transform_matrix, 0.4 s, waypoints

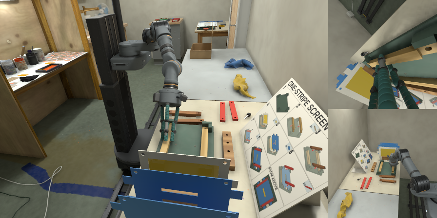R 424 -613 49, 1 -64 -76, -1 76 -64, 30. Base. Camera 583 -1224 572, -22 83 -52, 97 21 -7
matrix: -1.000 -0.013 0.005 0.424 -0.013 0.765 -0.644 -0.613 0.004 -0.644 -0.765 0.049; gripper: 0.030
base: 0.000 0.000 0.000

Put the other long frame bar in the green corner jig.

matrix: -1.000 -0.011 0.008 0.421 -0.013 0.764 -0.645 -0.612 0.001 -0.645 -0.764 0.038; gripper: 0.020
